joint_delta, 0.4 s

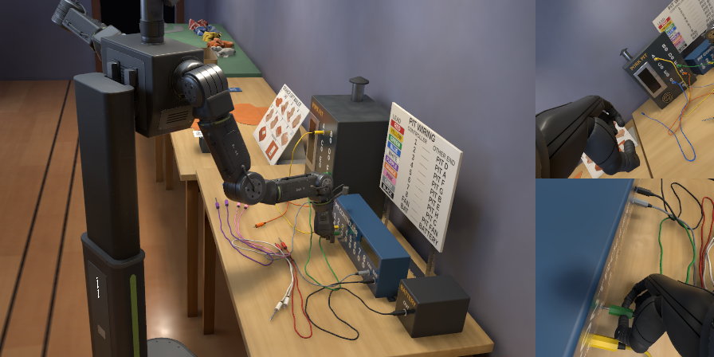R joints 11 14 1 73 1 -77 142, 492 -353 36, 57 17 -80, -59 -59 -55, 1, tips 12 28 90, 16 47 91, 6 38 53, -9 36 47, -18 35 43. L joints 25 107 -54 135 21 -6 64, 401 299 353, 29 -17 -94, -82 47 -34, 13, tips 14 -22 90, 14 -58 92, 5 -37 62, -8 -34 55, -18 -33 50. Torso joints 932. Base. Camera -832 -1374 994, 64 65 -42, 73 -68 5

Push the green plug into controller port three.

R475508579500660570412499t504516491i502484489m500500500r500500500l500500500 L496499504499501499499501t500500500i500500500m500500500r500500500l500500500 B500500500
